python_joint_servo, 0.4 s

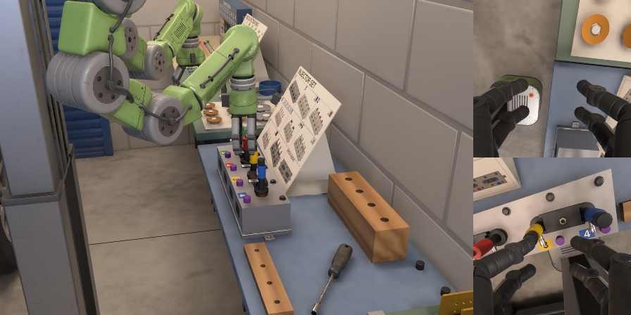R joints -43 -20 61 73 122 145 -90, 359 63 193, 3 3 -100, -26 -96 -3, 40, tips 18 -26 145, 18 29 147, -18 28 147, -18 -29 146. L joints 60 -15 62 66 120 148 -115, 278 543 199, 1 0 -100, 100 9 1, 55, tips 18 36 147, 18 -36 146, -18 -36 147, -18 37 146. Torso joints 832. Base. Camera 131 -1096 682, 16 90 -41, 98 -18 -2
right.servo_j([-0.745, -0.354, 1.058, 1.276, 2.137, 2.528, -1.564])
right.gripper.move(0.040)
right.move_thumb(0.018, -0.026, 0.145)
right.move_index(0.018, 0.029, 0.147)
right.move_middle(-0.018, 0.028, 0.147)
right.move_ring(-0.018, -0.029, 0.146)
left.servo_j([1.049, -0.270, 1.082, 1.152, 2.100, 2.579, -2.007])
left.gripper.move(0.055)
left.move_thumb(0.018, 0.036, 0.147)
left.move_index(0.018, -0.036, 0.146)
left.move_middle(-0.018, -0.036, 0.147)
left.move_ring(-0.018, 0.037, 0.146)
torso.move(0.832)
base.move(0.000, 0.000, 0.000)

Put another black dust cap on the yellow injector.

right.servo_j([-0.744, -0.351, 1.105, 1.213, 2.092, 2.584, -1.610])
right.gripper.move(0.047)
right.move_thumb(0.019, -0.033, 0.149)
right.move_index(0.018, 0.030, 0.147)
right.move_middle(-0.018, 0.028, 0.146)
right.move_ring(-0.018, -0.029, 0.147)
left.servo_j([1.048, -0.269, 1.086, 1.149, 2.097, 2.582, -2.009])
left.move_thumb(0.018, 0.036, 0.146)
left.move_ring(-0.018, 0.036, 0.147)
torso.move(0.831)
